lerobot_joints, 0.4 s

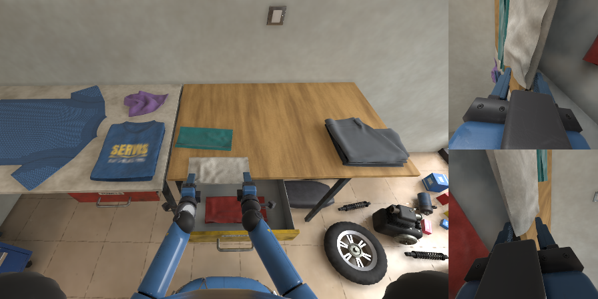R joints -25 -10 94 -53 -29 -31, 546 -97 803, 93 0 -38, 38 0 93, 50. L joints -17 -13 97 -46 -23 -39, 539 138 802, 93 1 -38, -38 -1 -93, 50. Torso joints 657. Base. Head 0 52. Camera 106 0 1576, 62 0 -79, 0 -100 0
{"right_j1.pos": -24.6, "right_j2.pos": -10.2, "right_j3.pos": 94.2, "right_j4.pos": -53.1, "right_j5.pos": -28.6, "right_j6.pos": -30.9, "right_grip.pos": 53, "left_j1.pos": -17.4, "left_j2.pos": -13.2, "left_j3.pos": 96.7, "left_j4.pos": -46.0, "left_j5.pos": -23.2, "left_j6.pos": -39.4, "left_grip.pos": 53, "t1.pos": 657.1, "forward.pos": 0.0, "left.pos": 0.0, "turn_left.pos": 0.0, "pan.pos": -0.1, "tilt.pos": 51.7}

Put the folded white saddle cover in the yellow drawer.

{"right_j1.pos": -24.1, "right_j2.pos": -9.4, "right_j3.pos": 93.6, "right_j4.pos": -52.3, "right_j5.pos": -28.3, "right_j6.pos": -31.8, "right_grip.pos": 42, "left_j1.pos": -17.3, "left_j2.pos": -12.4, "left_j3.pos": 96.2, "left_j4.pos": -45.3, "left_j5.pos": -23.3, "left_j6.pos": -40.2, "left_grip.pos": 41, "t1.pos": 657.1, "forward.pos": 0.0, "left.pos": -0.1, "turn_left.pos": 0.0, "pan.pos": -0.2, "tilt.pos": 51.7}
